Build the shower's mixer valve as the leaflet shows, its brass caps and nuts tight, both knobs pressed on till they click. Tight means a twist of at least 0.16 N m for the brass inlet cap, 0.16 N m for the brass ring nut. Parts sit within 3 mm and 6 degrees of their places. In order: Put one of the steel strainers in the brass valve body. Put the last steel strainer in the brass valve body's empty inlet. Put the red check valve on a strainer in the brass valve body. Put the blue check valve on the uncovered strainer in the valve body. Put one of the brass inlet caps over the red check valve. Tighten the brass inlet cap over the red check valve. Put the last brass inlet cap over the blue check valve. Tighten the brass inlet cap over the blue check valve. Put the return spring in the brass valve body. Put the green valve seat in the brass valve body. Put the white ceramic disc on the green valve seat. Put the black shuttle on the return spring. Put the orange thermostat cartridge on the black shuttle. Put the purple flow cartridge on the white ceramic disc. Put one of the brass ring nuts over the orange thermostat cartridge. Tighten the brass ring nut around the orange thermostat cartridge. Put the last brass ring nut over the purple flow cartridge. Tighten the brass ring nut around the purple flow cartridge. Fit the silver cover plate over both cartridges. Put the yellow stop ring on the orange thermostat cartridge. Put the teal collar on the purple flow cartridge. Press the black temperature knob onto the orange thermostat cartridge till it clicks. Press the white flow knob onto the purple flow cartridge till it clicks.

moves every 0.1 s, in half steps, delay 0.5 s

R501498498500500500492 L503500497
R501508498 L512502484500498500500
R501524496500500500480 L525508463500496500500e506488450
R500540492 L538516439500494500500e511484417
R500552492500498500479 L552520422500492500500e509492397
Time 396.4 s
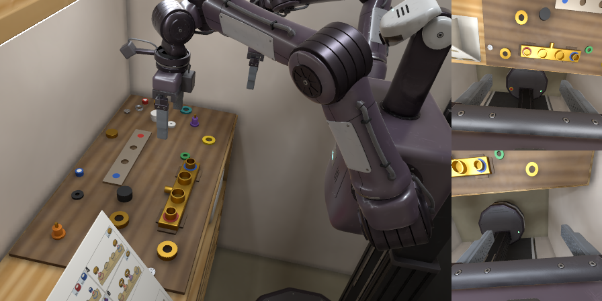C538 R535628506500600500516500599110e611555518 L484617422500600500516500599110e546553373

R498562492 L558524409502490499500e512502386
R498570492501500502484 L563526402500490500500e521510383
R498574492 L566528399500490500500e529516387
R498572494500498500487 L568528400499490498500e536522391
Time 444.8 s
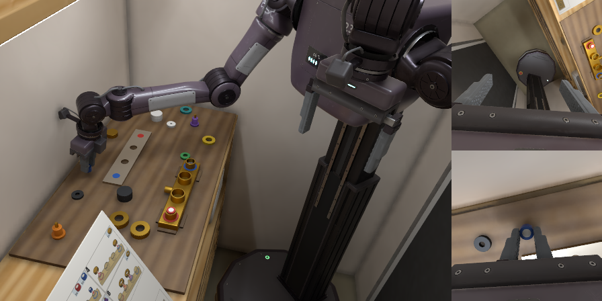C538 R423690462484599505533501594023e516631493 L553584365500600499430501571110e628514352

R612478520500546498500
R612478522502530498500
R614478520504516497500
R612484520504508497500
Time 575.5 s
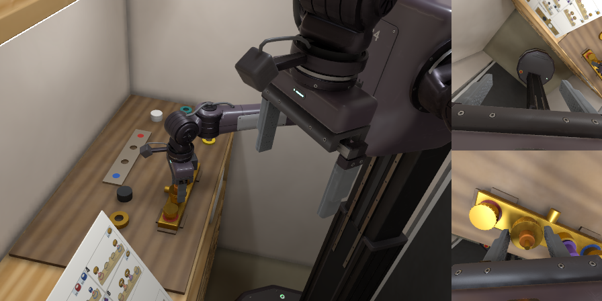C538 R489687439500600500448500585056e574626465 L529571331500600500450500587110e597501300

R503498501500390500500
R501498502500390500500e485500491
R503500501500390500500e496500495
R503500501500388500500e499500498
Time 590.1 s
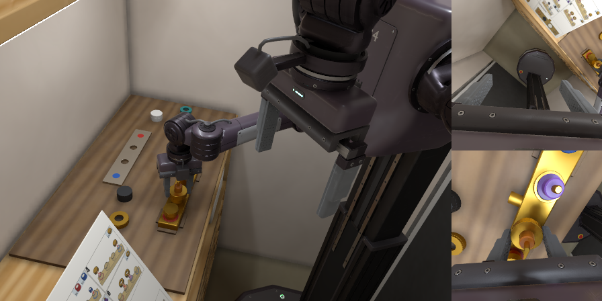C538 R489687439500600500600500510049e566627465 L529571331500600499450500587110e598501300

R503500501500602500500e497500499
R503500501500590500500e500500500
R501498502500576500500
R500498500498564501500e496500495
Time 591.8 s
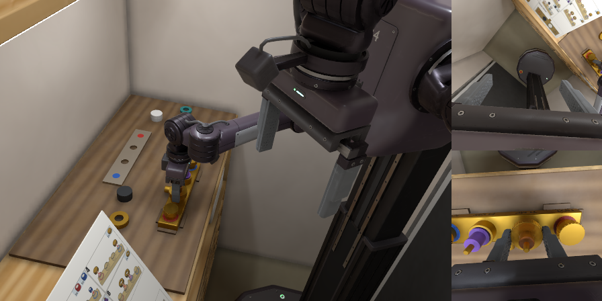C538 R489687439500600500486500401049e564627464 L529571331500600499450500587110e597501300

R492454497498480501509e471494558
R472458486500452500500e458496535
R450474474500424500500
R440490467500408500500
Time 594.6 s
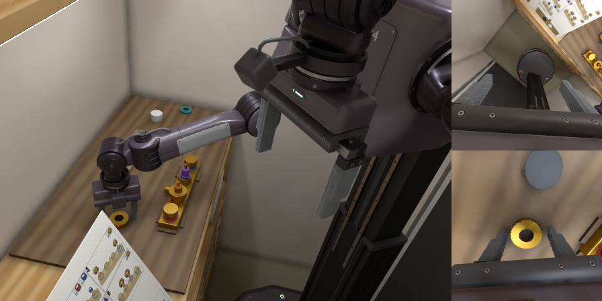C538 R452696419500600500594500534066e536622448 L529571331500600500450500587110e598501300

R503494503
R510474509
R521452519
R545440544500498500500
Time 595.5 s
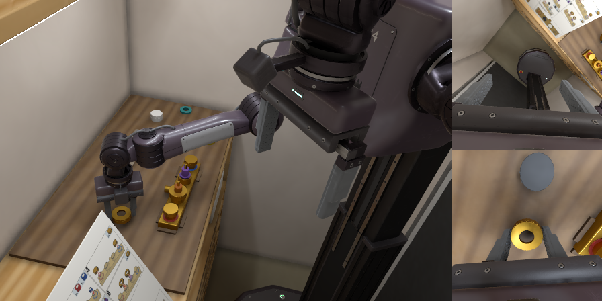C538 R456690422499600500594500535050e543625454 L529571331500600500450500587110e598501300

R579462577501496497500e585490516
R575470574500496500500
R559492555
R537512536
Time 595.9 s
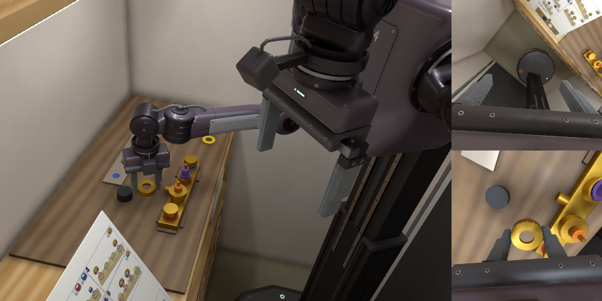C538 R470679436499600500593501537050e557627462 L529571331500600500450500587110e598501300

R517514519
hold
hold
hold
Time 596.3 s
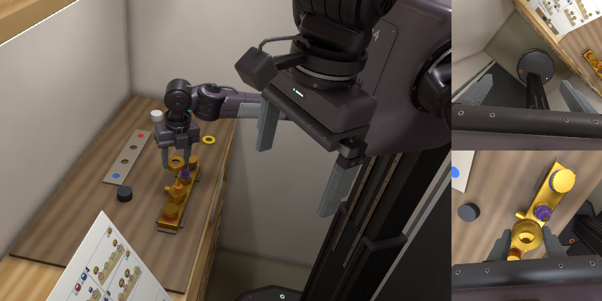C538 R487671453499600499592501540050e577625466 L529571331500600500450500587110e597501300

R503514501
R503528501
R503536501
R501538502
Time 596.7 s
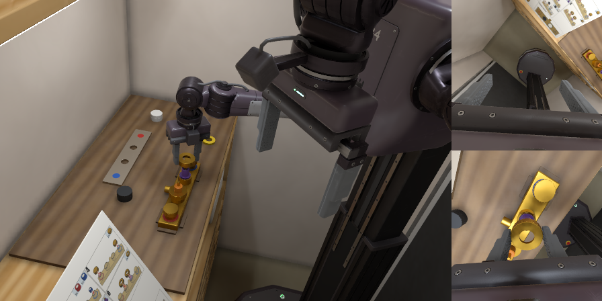C538 R492673458499600500592501540050e582624465 L529571331500600500450500587110e597501300

R501534502
R500528500
R500520500
R501512502
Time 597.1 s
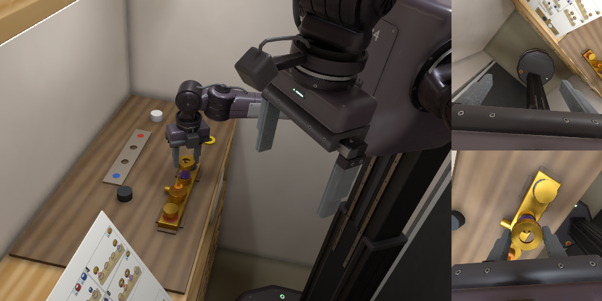C538 R492677458500600500592500540050e583624464 L529571331500600499450500587110e597501300

R503506501
hold
hold
R503500501500546500500
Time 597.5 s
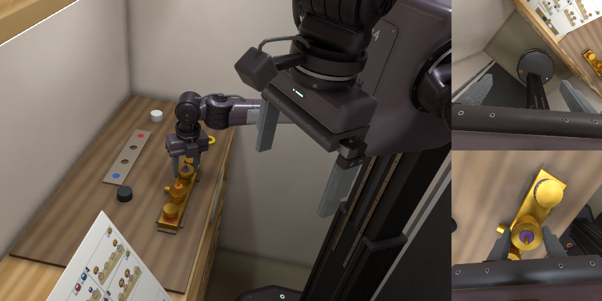C538 R492684458500600500592500540050e582624463 L529571331500600500450500587110e597501300

R503500501500594500500
R503500501500612500500
R503500501500612500500
R503500501500612500500
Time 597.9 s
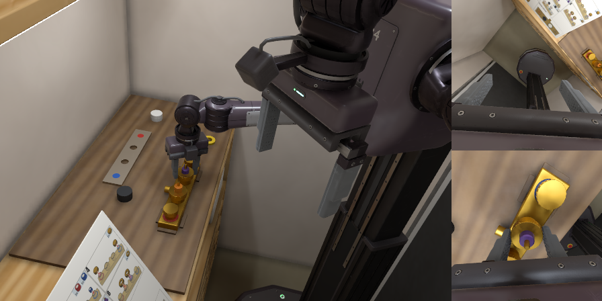C538 R492686458500600500592500540050e582624463 L529571331500600499450500587110e597501300

R503500501500612500500
R502500499500612500500
R502502499500604500510
R502502499500564500507
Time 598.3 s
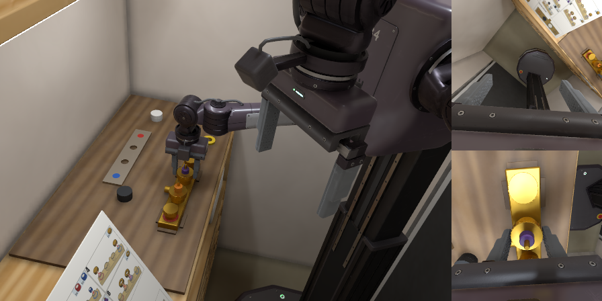C538 R492686458500600500597500474050e581624464 L529571331500600500450500587110e597501300

hold
R503502501500502500500
hold
R501500502
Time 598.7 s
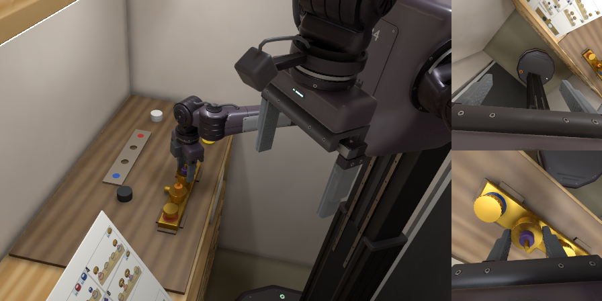C538 R492686458500600500535500407050e576625465 L529571331500600499450500587110e597501300

R501498502500492500500
R501498502500452500500
R501498502500412500500
R503498501500394500500
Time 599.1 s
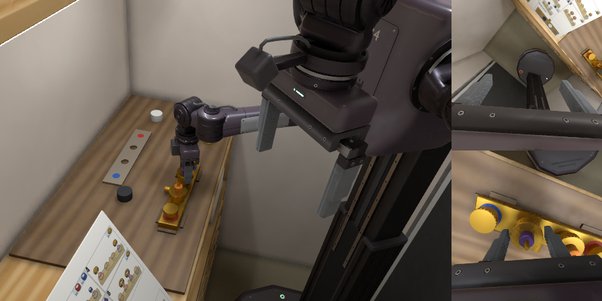C538 R492686458500600500526500403057e575625465 L529571331500600500450500587110e597501300

R502498499498392501500
R501500502498392501500
R501500502500392500500
R501498502500392500500
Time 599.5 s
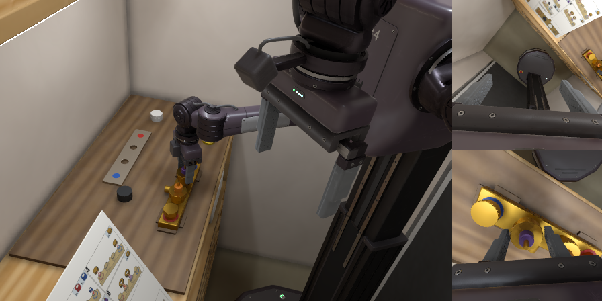C538 R492686458500600500558500418057e577625465 L529571331500600499450500587110e597501300

R501498502500392500500
R502500499500392500500
R501500502500392500500
R501498502498392501500
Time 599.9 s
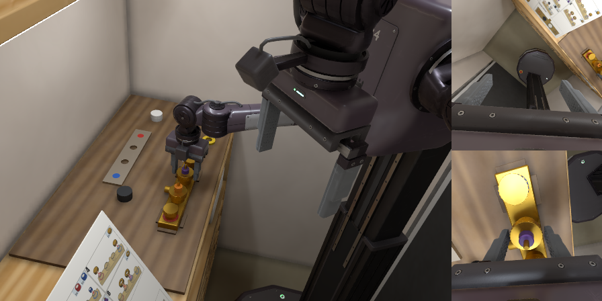C538 R492686458500600500598500478057e580624464 L529571331500600500450500587110e597501300

R501498502498392501500
R500500500500392500500
R501500502500392500500
R501500502500392500500
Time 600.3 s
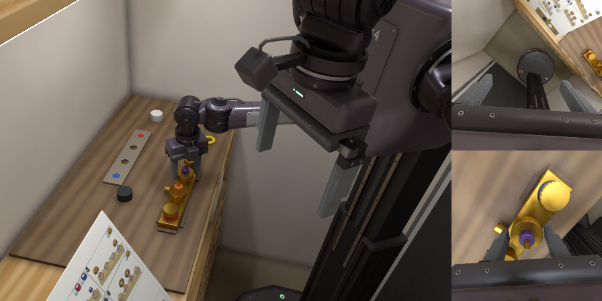C538 R492686457500600501576500566057e582624464 L529571331500600500450500587110e597501300

R503500501500392500500
R503498501500392500500e481506491
R503498501500392500500
R501500502500392500500
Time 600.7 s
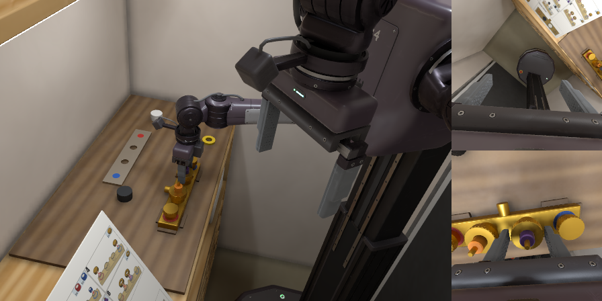C538 R492686458500600500502500600057e582624462 L529571331500600500450500587110e597501300

R501500502500392500500
R503498501500392500500
R503498501500392500500
R503500501500392500500
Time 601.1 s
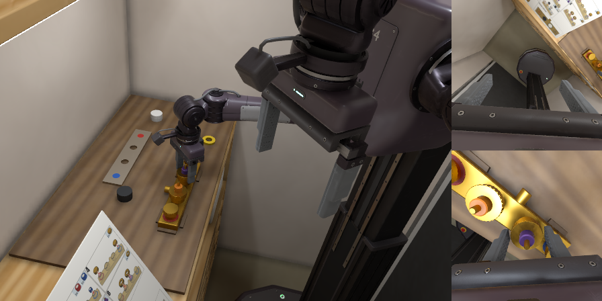C538 R492686457500600500427500569057e579625460 L529571331500600500450500587110e597501300

R501500502500392500500e483502496
R501500502500392500500e496500495
R503500501500392500500e498500496
R503498501500392500500e497500499
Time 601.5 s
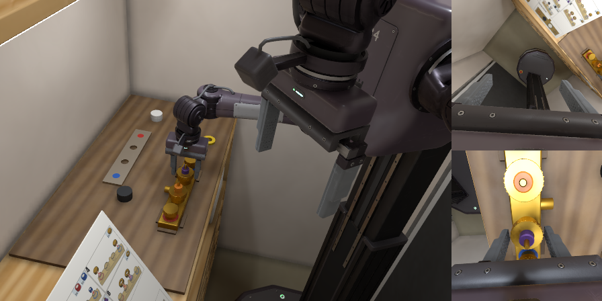C538 R492686457499600500400499492057e574626460 L529571331500600499450500587110e597501300

R502498499500398500482e496500500
R502500499500436500500
hold
R501498502500498500500
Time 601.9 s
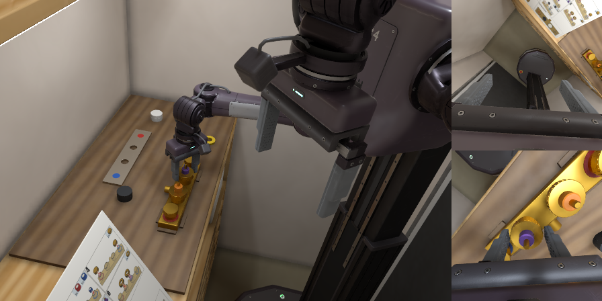C538 R492686458500600500439500421057e573626459 L529571331500600499450500587110e597501300

hold
hold
hold
hold
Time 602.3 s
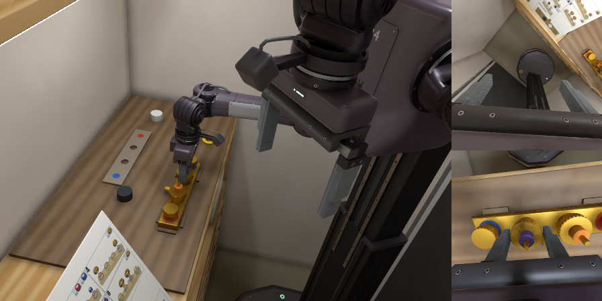C538 R492686457500600500483500401050e572626459 L529571331500600499450500587110e597501300

R498498501
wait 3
R498498501500546500500
R498498501500592500500
R498498501500610500500
R498498501500610500500
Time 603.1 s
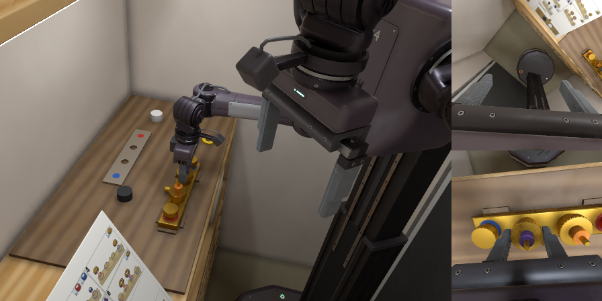C538 R492686457500600500483500401050e572626459 L529571331500600499450500587110e597501300

R498498501500610500500
R499498503500610500500
R499498503500610500500
R501498502500610500500
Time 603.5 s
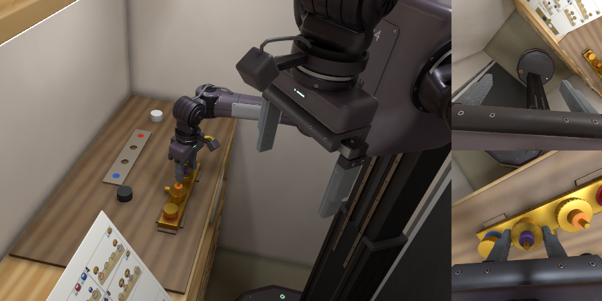C538 R492686457500600500434500425050e575626459 L529571331500600500450500587110e597501300

R501498502500610500500
R501498502500608500500
R501498502500608500500
R501498502500608500500
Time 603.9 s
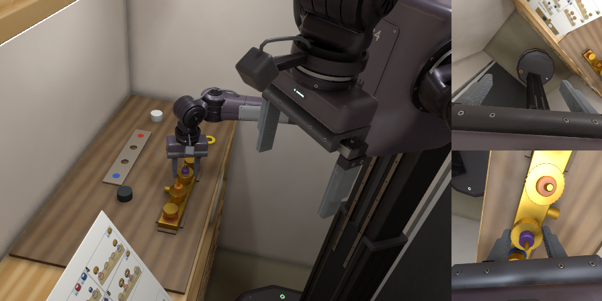C538 R492686457500600500401500488050e579625460 L529571331500600500450500587110e597501300

R501498502500608500500
R501498502500608500500
R503498501500608500500
R502498499500608500500
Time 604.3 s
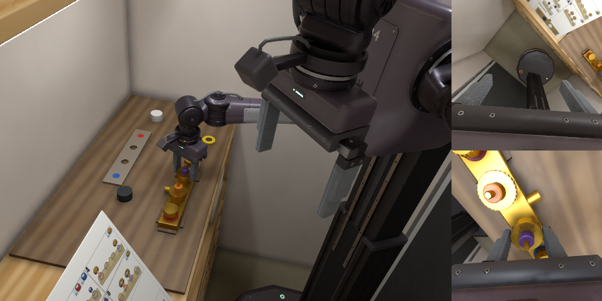C538 R492686457500600500425500566050e582624461 L529571331500600499450500587110e597501300

R502498499500608500500
R502498499500608500500
R502498499500608500500
R502498499500608500500
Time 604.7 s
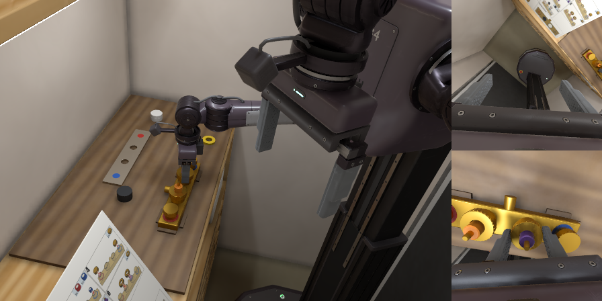C538 R492686458500600500499500600050e582624463 L529571331500600499450500587110e597501300

R502498499498608501500
R502498499498608501500
R500498500500608500500
R499498498500610500500
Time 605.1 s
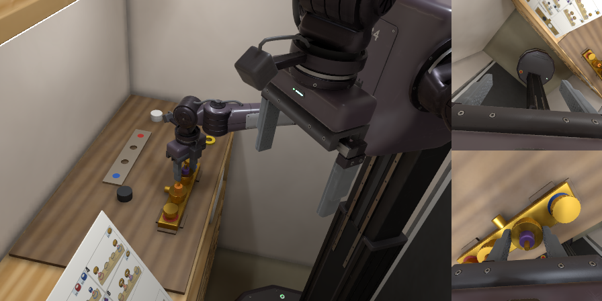C538 R492686458500600500573500568050e581624464 L529571331500600499450500587110e597501300

R499498498498608501500
R499498498498608501500e480504498
R499498498500608500500e487502501
R499498498500600500510e495500498
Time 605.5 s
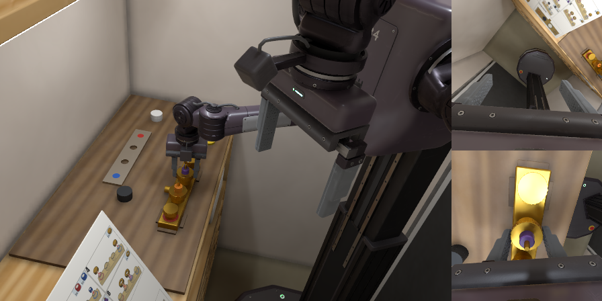C538 R492687458500600500600500492050e577625465 L529571331500600499450500587110e597501300

R500498500500562500507
R500498500500522500500
hold
R500498500500490500500
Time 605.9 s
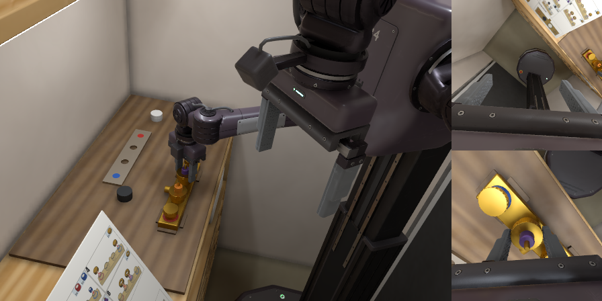C538 R492687458500600500552500415050e572626465 L529571331500600499450500587110e597501300

R501498502498452501500
R503500503498412501500
R503500503501394502500
R503500501501392502500
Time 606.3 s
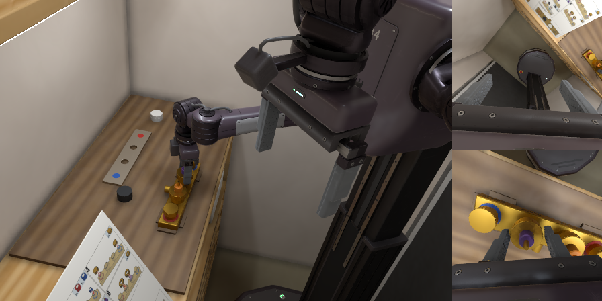C538 R492686457500600500526500403057e572626465 L529571331500600500450500587110e597501300

R502500499500392500500
R500498500500392500500
R501498502500392500500
R503500503500392500500
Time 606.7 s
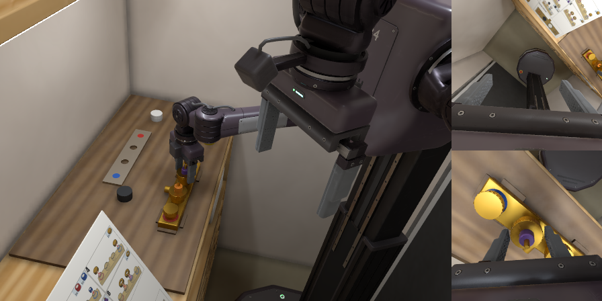C538 R492686457500600500566500425057e574626464 L529571331500600499450500587110e597501300

R502500504498392501500
R501500502498392501500
R502500499500392500500
R502498499500392500500
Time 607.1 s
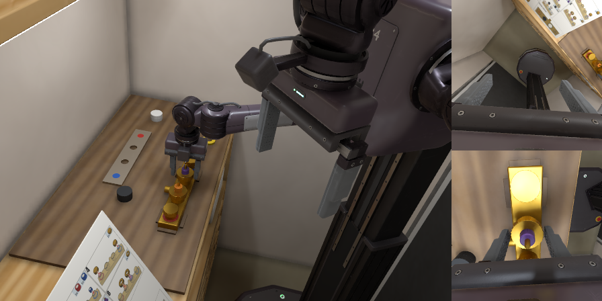C538 R492686457500600500600500499057e579625465 L529571331500600500450500587110e597501300

R501498502500392500500
R501500502500392500500
R501500502500392500500
R501498502500392500500
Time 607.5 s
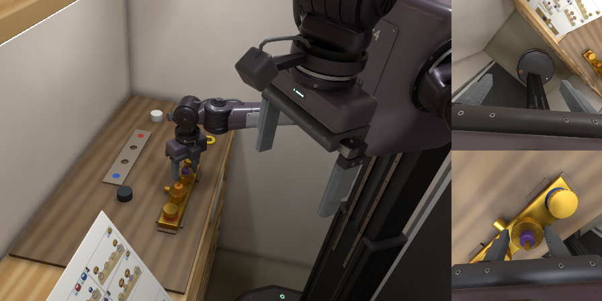C538 R492686457500600500568500573057e582624463 L529571331500600500450500587110e597501300

R503498501500392500500
R503500501500392500500
R501500502500392500500
R500500500500392500500
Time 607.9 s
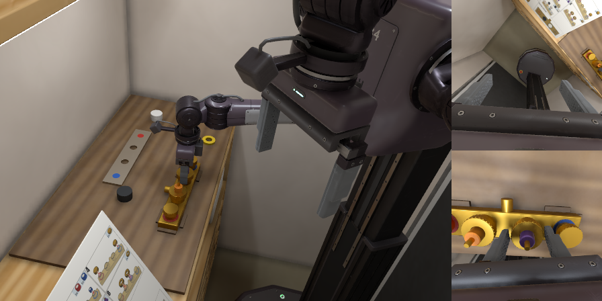C538 R492686457500600500481500598057e582624462 L529571331500600500450500587110e597501300

R500498500500392500500
R501498502500392500500
R503500501499392498500
R503500501499392498500
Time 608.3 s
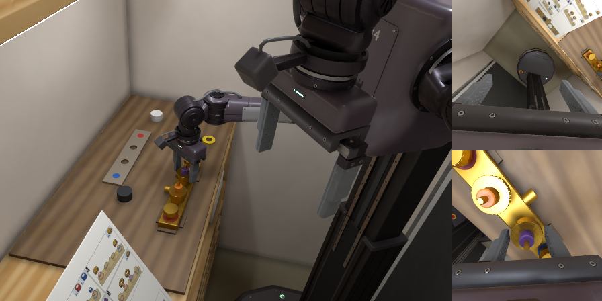C538 R492686458500600500415499552057e580624461 L529571331500600500450500587110e597501300

R501498502500392500500
R501498502500392500500e481504497
R503500501500392500500e492502497
R504500500500400500482e495502498
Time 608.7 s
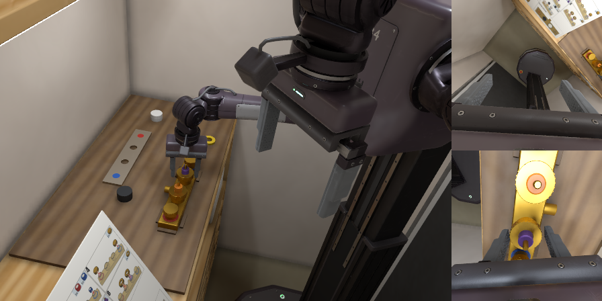C538 R492686457500600500404500472057e576625460 L529571331500600499450500587110e597501300

R503498501500438500500
R501498502500478500500
hold
R501500502
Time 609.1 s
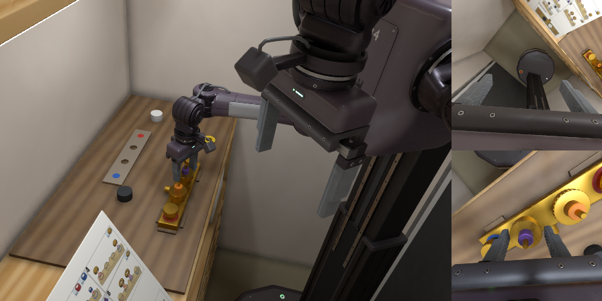C538 R492686457500600500456500410057e572626460 L529571331500600500450500587110e597501300

hold
hold
hold
R500500500498548501500
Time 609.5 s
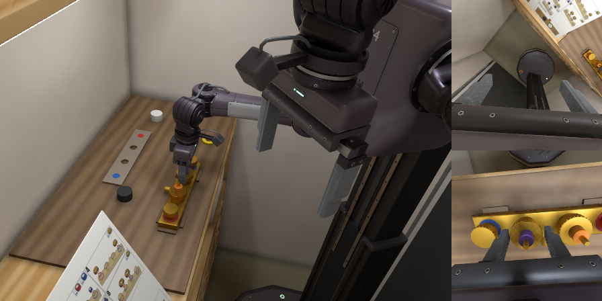C538 R492686457500600500484500401051e572626459 L529571331500600499450500587110e597501300

R500500500498594501500
R500500500498608501500
R500500500498608501500
R500500500498608501500
R500500500498608501500
R500500500501608502500
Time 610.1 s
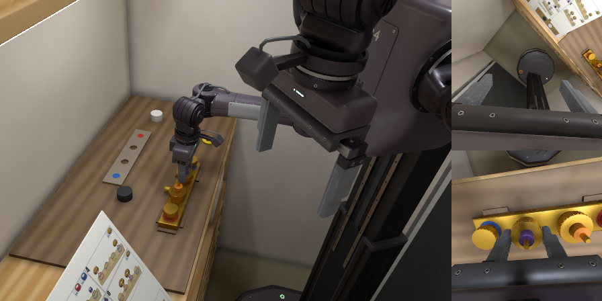C538 R492686458500600500460500409050e574626460 L529571331500600500450500587110e597501300

R500500500501608502500
R500500500499608503500
R500500500499608503500
R500500500499608503500
